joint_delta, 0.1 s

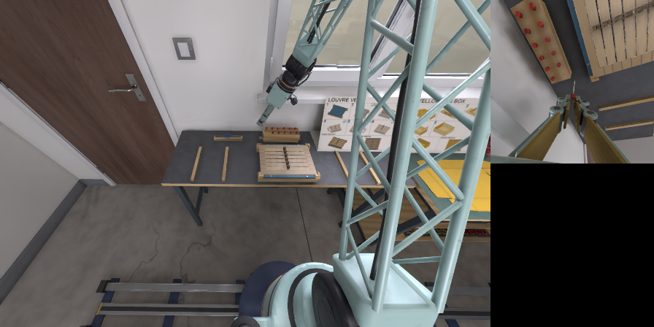R joints 0 34 109 43 31 81, 816 121 160, 20 36 -91, -88 47 -1, 11. Torso joints 13. Base. Head 0 50. Camera 57 210 707, 64 0 -77, 0 -100 0

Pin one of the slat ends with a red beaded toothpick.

R455506467313524671489 B500500500
